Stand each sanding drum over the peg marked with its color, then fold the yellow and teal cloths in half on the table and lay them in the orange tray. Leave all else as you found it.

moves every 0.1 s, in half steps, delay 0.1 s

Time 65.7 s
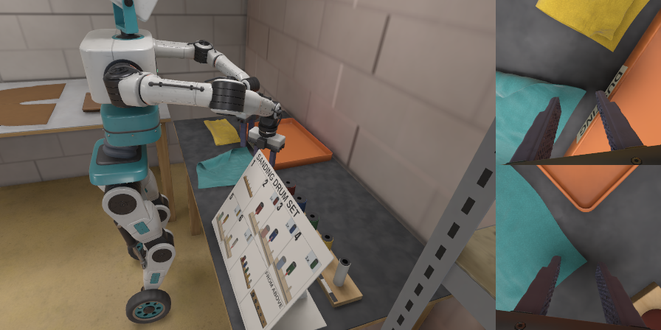C534 R522667495498600501585502448050e491568434 L506666551499600500550501586050e454581601

L497500495494500501500
L492496497494494501500
L489500507497490500500
L487506507500490500500
L491508505500494500500
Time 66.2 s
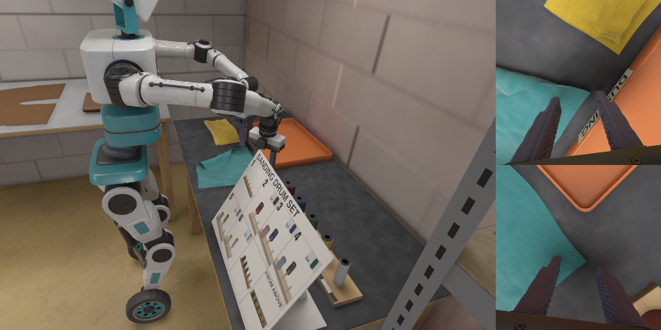C534 R522667495498600501585502448050e491568434 L504667551499600498545502589050e453581603

hold
hold
hold
R497510500500496500500 L500508500
R493518502500490500500 L500518500
R492526504500488500500 L498528499500502500500
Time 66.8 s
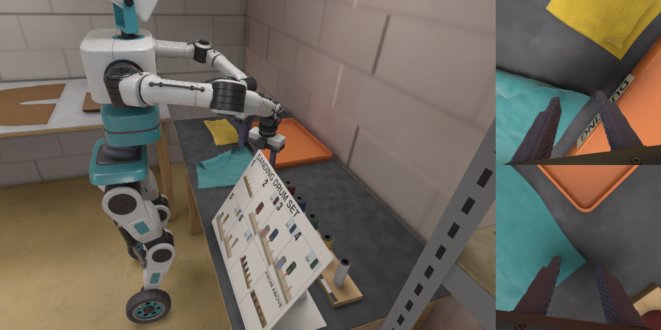C534 R522669495498600501586502450050e491569435 L504668551499600498544503590050e453582603

R495530503500492500500 L498532499
R496528502500496500500 L500528500
R497522500500498500484 L500520500500500500483
R497512500 L500510497
R496504502500500500467 L498504496500500500467
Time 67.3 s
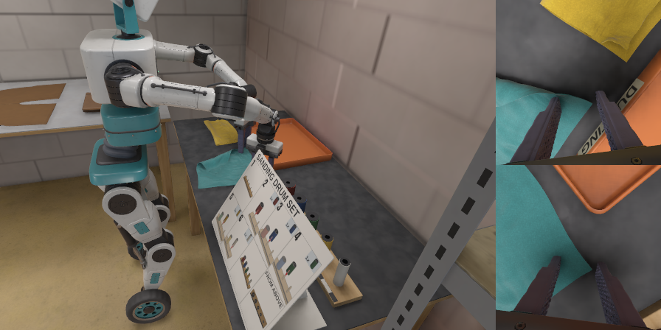C534 R521676496498600501589503455046e492572436 L504675551499600498545503589048e453585602

R495500503 L497500495
R495500503500500500492 L497500495500500500491
R492502504500500500492 L496500492500500500491
R492502504500500500495 L496500492500500500495
L498502493
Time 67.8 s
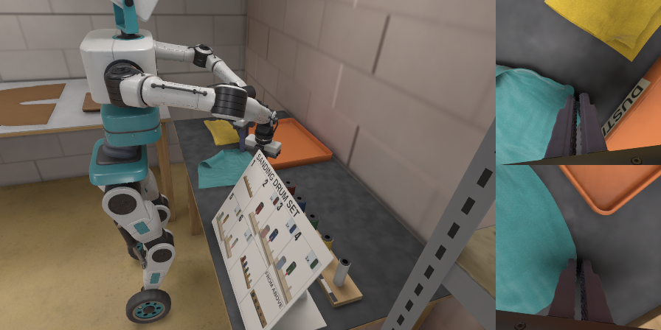C534 R519675497498600501589503455002e492572436 L503675549499600498545503589002e453585602

hold
hold
hold
R496490499501498498500 L494490498500502497500
R490476497504494498500 L490476497498506496500
R482452494507490495500e486466463 L484452495498510493500
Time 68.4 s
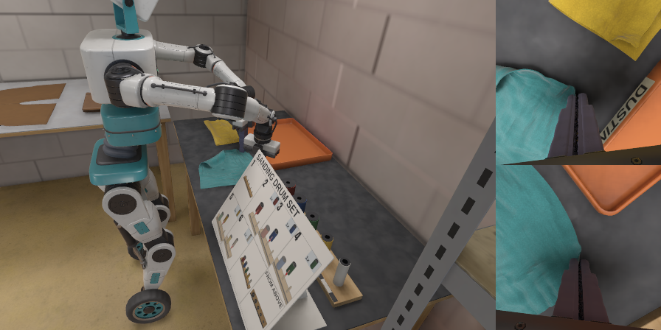C534 R518674497498600502590502456002e491571434 L502674548500600497546502589002e453584603

R473432492509486495500 L475432493497514490500
R466418488511482496500 L466418491496518489500
R460410486511480496500 L457410487493520489500
R454408484510478497500 L451408484493520492500
R448410482510478500500e454472439 L448410482492520494500e477448533
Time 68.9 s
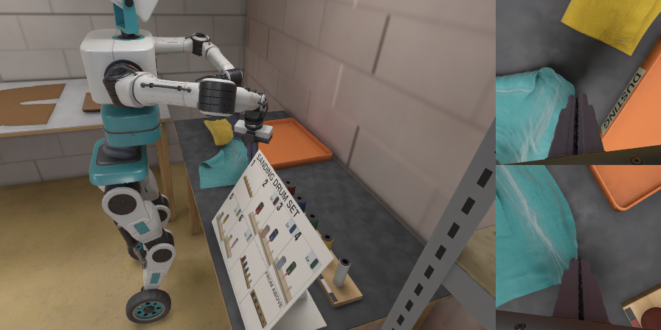C534 R509653494503599512596501471002e482561417 L493653545510599492560501580002e447571615

R445414480510480503500e454478446 L444414481491520498500
R440418479506480505500e455488447 L438418482492520501500
R437420476505482507500e458492457 L435420479493518502500
R435422476505482509500e458494459 L430422478492518504500
R433424475504482511500e462496465 L428424479491518505500
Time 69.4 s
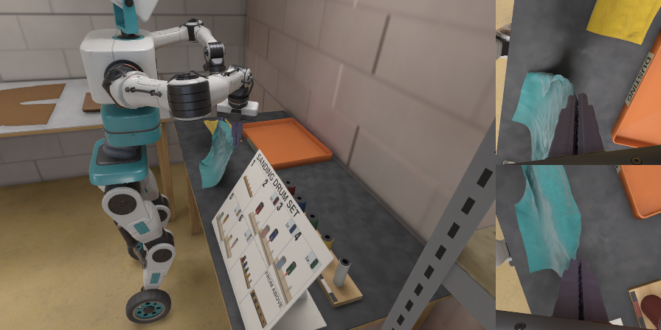C534 R491627487496598521599506491002e469558402 L474627539509598481574506567002e441560622

R431426474503482510500e464494472 L429426477492516507500
R437432476503482510500 L435434479493516505500
R446442478503484510500 L442444483493514505500
R461458485501490508500 L460460489496510505500
R477474490499494504500 L477476494498506503500
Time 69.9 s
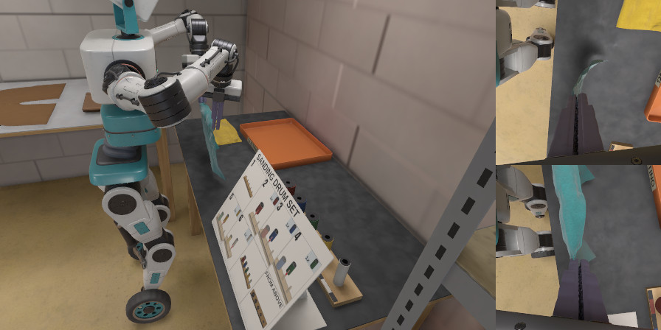C534 R476611482487596523599512505002e461558396 L458611534504597474582512556002e437553624

R491488495 L490488497
hold
hold
hold
hold
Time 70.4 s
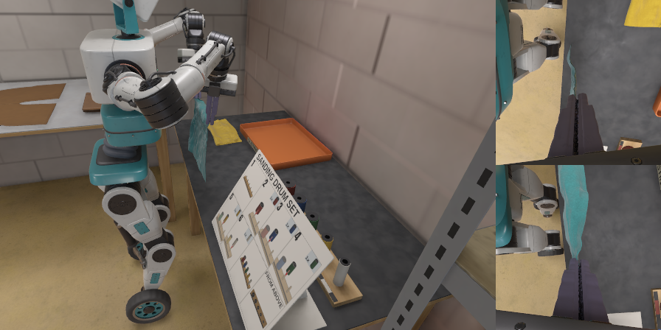C534 R474608481486596522599513507002e460557396 L456608534502596473583513555002e437553624

hold
hold
hold
hold
hold
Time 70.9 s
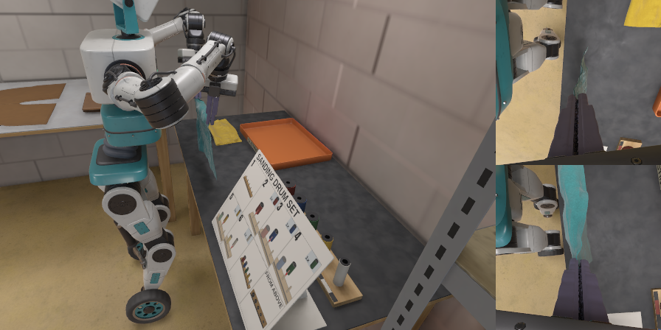C534 R474608481485596522599513507002e460557396 L456608534502596473583513555002e437553624

hold
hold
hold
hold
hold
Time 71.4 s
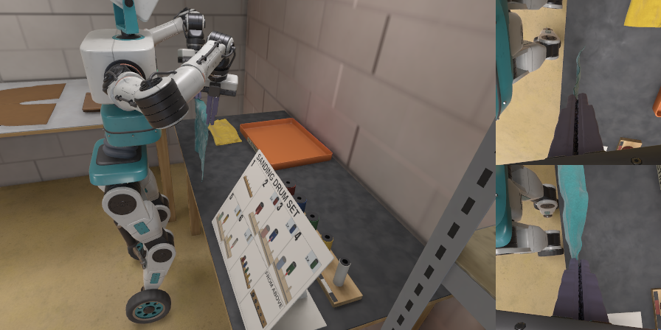C534 R474608481485596522599513507002e460557396 L456608534502596473583513555002e437553624

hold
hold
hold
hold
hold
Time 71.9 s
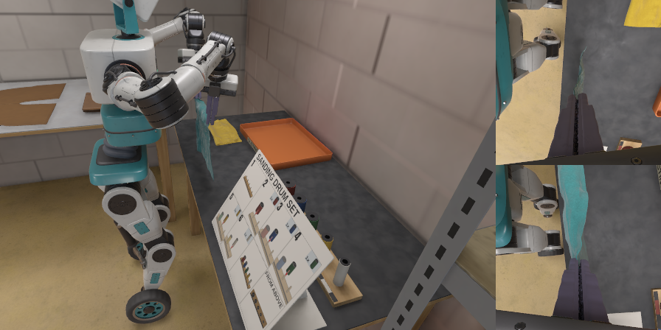C534 R474608481485596522599513507002e460557396 L456608534502596473583513555002e437553624

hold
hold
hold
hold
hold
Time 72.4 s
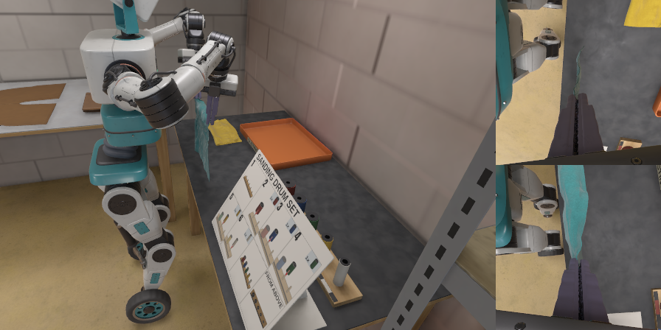C534 R474608481485596522599513507002e460557396 L456608534502596473583513555002e437553624

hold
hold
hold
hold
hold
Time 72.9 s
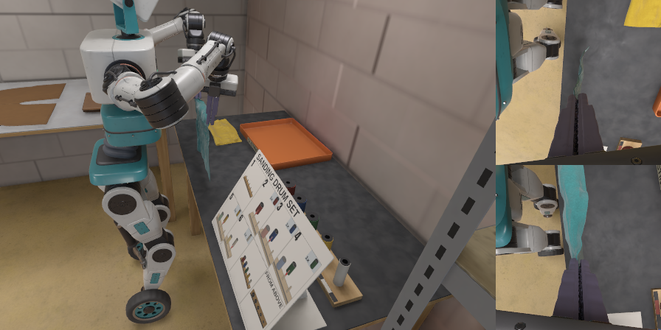C534 R474608481485596522599513507002e460557396 L456608534502596473583513555002e437553624

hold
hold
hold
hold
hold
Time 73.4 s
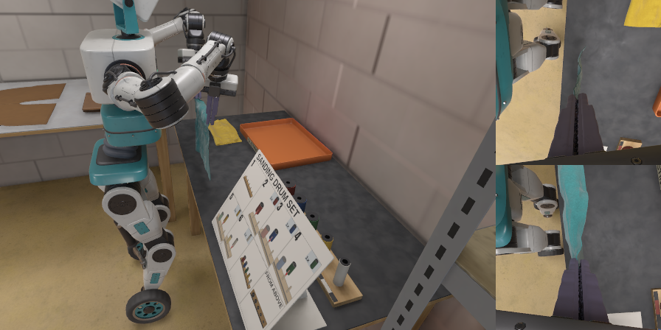C534 R474608481485596522599513507002e460557396 L456608534502596473583513555002e437553624

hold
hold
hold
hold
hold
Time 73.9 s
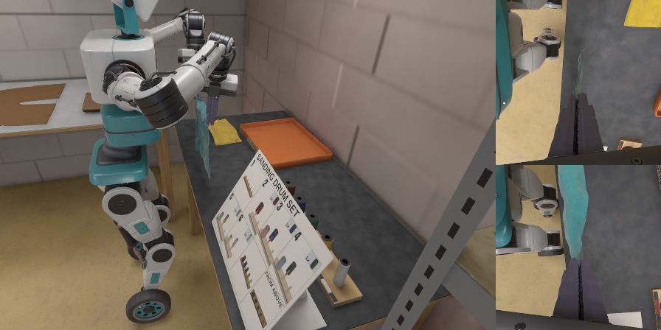C534 R474608481485596522599513507002e460557396 L456608534502596473583513555002e437553624

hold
R506510502501498498500 L505510504501502498500
R515524504501496496500 L512524504502504497500
R525544507501494493500 L524544509504506495500
R535562510500494490500 L536560513505506491500
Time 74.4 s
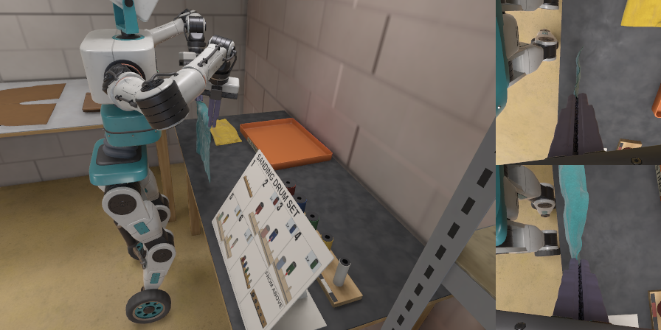C534 R477614482488597523599510510002e461559396 L459614535504597475584510553002e438556624

R544570512503492487500 L543570516506508487500
R549572516504490485500 L549572518506510487500
R556572519502490484500e522506515 L556570519506510487500
R565570521504490482500e525506520 L564570522507508485500
R572568521504490482500e528508522 L571568526508508483500
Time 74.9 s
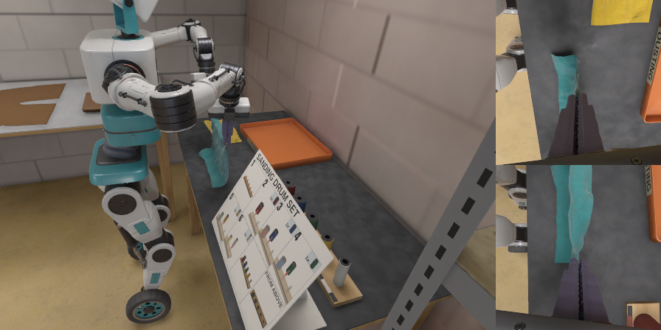C534 R493635488499597526598496519002e467562400 L475635540515597479589496545002e440566625

R577564522504490482500e532508528 L576564527508510483500
R581560526505492481500 L580558527508510483500
R586554527505492478500 L583554530508510481500e507522495
R587546528505492478500 L588546531509508479500e508518493
R589540529505492478500 L589538532509508479500e510516490
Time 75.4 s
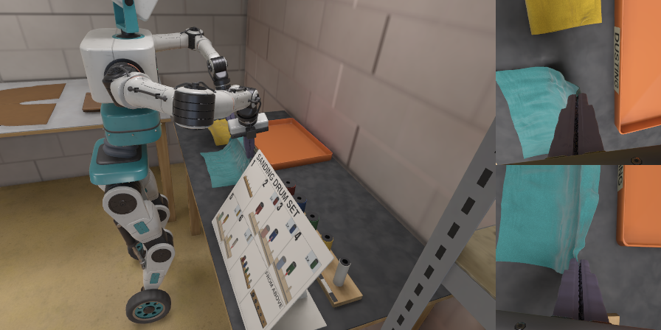C534 R513649494511595530595481526002e476564408 L495649547527595484591480536002e442573623

R586534527505494478500 L586532530508506481500
R578524523503494480500 L577524528508506483500
R553518516502494484500 L554518519507506488500
R527512508500496490500 L527510511506504492500
R489502494496496499500e498490499 L490502497504504501500
